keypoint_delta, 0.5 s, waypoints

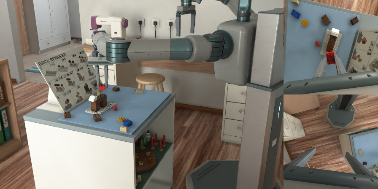R 269 355 1971, 0 100 0, -72 0 -70, 128. L -220 562 1591, 0 100 0, -100 0 6, 30. Camera 685, -1 36 93, 100 2 0

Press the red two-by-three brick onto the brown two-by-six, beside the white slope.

R500500500 L483501440533500506470500493
